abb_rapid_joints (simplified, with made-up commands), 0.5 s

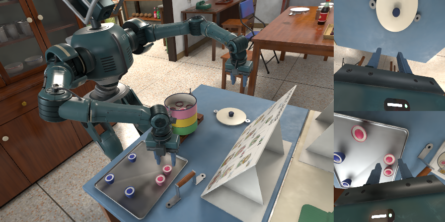R joints 93 36 -111 84 -86 71 -68, 522 -202 68, 0 0 -100, 91 42 0, 47. L joints 96 35 -102 66 -95 92 -59, 582 312 163, 0 26 -97, -100 -1 0, 44. Torso joints 349. Base. Camera 899 -582 667, -55 61 -57, 79 61 -11
T_ROB_R: MoveAbsJ [92.8,35.9,-110.6,83.9,-85.7,71.5,-67.9], v10, fine, tool0;
T_ROB_R: g_MoveTo 46.7;
T_ROB_L: MoveAbsJ [96.4,35.1,-101.9,66.2,-94.7,92.1,-59.1], v10, fine, tool0;
T_ROB_L: g_MoveTo 44.3;
Set_torso [349.3];
Set_base [0.0,0.0,0.0];

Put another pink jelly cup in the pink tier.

T_ROB_R: MoveAbsJ [90.0,35.4,-111.0,82.5,-86.9,68.9,-68.3], v60, fine, tool0;
T_ROB_L: MoveAbsJ [96.4,35.2,-101.9,66.3,-94.7,92.1,-59.1], v10, fine, tool0;
Set_base [0.1,0.0,0.0];
